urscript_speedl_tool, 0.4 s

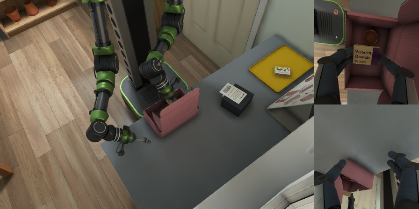R -194 1060 440, 28 93 21, -95 24 21, 98, tips 0 -58 146, 12 57 147, -12 57 147. L -20 1019 624, 17 98 9, 58 -3 -81, 55, tips 0 36 145, 12 -36 147, -12 -37 146. Base. Camera 1845, -8 86 51, 100 9 0

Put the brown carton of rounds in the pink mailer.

speedl(in_tool([0.000, 0.000, 0.000, 0.00, 0.00, 0.00]), a=5) # right
rq_move(55) # right
set_thumb([0.000, 0.000, 0.000]) # right
set_index([0.000, 0.000, 0.000]) # right
set_middle([0.000, 0.000, 0.000]) # right
speedl(in_tool([-0.008, 0.005, 0.018, 0.02, 0.00, 0.02]), a=5) # left
rq_move(173) # left
set_thumb([0.000, 0.000, 0.000]) # left
set_index([0.000, 0.000, 0.000]) # left
set_middle([0.000, 0.000, 0.000]) # left
set_base([0.000, 0.000, 0.000])
